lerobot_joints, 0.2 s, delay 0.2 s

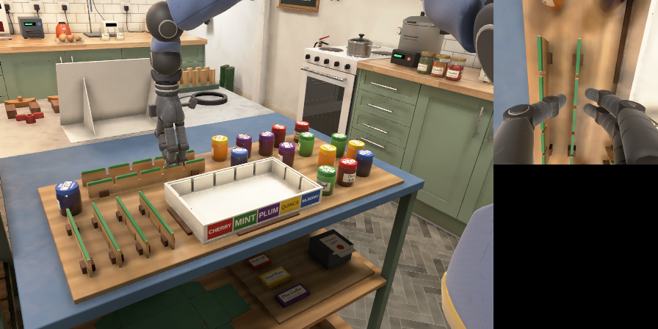R joints -30 113 -1 95 -55 17 -16, 588 -791 84, 0 0 -100, -52 85 0, 30, tips 0 -27 176, 15 26 178, -15 25 178. Torso joints 712. Base. Camera 424 172 525, -5 -90 -43, -100 3 5
{"j1.pos": -30.1, "j2.pos": 112.8, "j3.pos": -1.3, "j4.pos": 94.7, "j5.pos": -54.9, "j6.pos": 16.6, "j7.pos": -15.5, "grip.pos": 20, "thumb_x.pos": 0.0, "thumb_y.pos": -26.9, "thumb_z.pos": 176.3, "index_x.pos": 15.2, "index_y.pos": 25.5, "index_z.pos": 178.1, "middle_x.pos": -15.2, "middle_y.pos": 25.4, "middle_z.pos": 178.1, "t1.pos": 712.3, "forward.pos": 0.0, "left.pos": 0.0, "turn_left.pos": 0.0}

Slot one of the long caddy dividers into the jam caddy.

{"j1.pos": -31.2, "j2.pos": 112.6, "j3.pos": -1.0, "j4.pos": 94.4, "j5.pos": -54.4, "j6.pos": 16.3, "j7.pos": -15.6, "grip.pos": 14, "thumb_x.pos": 0.0, "thumb_y.pos": -22.9, "thumb_z.pos": 176.3, "index_x.pos": 15.2, "index_y.pos": 20.5, "index_z.pos": 178.1, "middle_x.pos": -15.2, "middle_y.pos": 20.4, "middle_z.pos": 178.1, "t1.pos": 712.3, "forward.pos": 0.0, "left.pos": 0.0, "turn_left.pos": 0.0}
